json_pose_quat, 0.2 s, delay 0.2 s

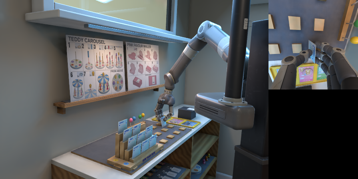R 708 44 67, 12 10 -99, 77 62 16, 5, tips 0 -15 175, 30 12 178, 0 13 178, -30 12 178. Base. Camera -671 697 478, 94 -30 -14, -30 -95 3
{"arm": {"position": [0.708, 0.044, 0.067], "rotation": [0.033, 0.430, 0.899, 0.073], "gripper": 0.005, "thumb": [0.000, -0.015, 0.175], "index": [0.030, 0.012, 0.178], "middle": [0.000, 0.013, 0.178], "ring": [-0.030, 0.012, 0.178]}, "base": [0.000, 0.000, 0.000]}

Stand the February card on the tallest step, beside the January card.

{"arm": {"position": [0.703, 0.040, 0.073], "rotation": [0.033, 0.430, 0.900, 0.073], "gripper": 0.000, "thumb": [0.000, -0.011, 0.175], "index": [0.030, 0.008, 0.177], "middle": [0.000, 0.010, 0.177], "ring": [-0.030, 0.008, 0.177]}}
